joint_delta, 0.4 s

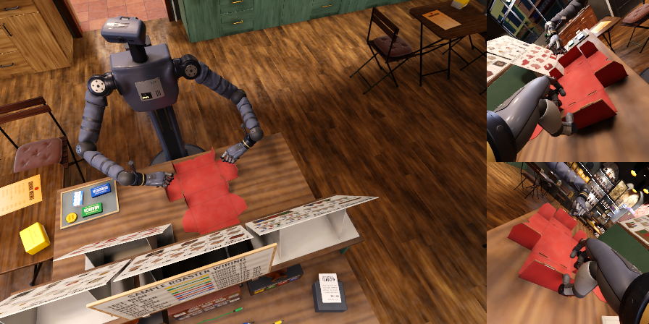R joints 39 33 -49 89 95 -62 -62, 496 -51 73, 1 31 -95, 0 95 31, 23, tips 16 22 105, 16 77 107, 6 44 75, -10 40 66, -21 39 59. L joints 14 47 -9 86 101 -82 -79, 467 304 74, 6 -30 -95, -16 94 -31, 24, tips 16 -21 105, 16 -77 108, 7 -43 74, -10 -40 66, -21 -39 59. Torso joints 727. Base. Camera 1353 106 1382, -54 17 -82, 31 95 -1

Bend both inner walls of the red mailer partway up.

R506497492506487496515508t499493502i500500500m500499499r500500500l500500500 L503500491513489502517506t500506502i499501500m500500500r500500500l501500499 B500500500
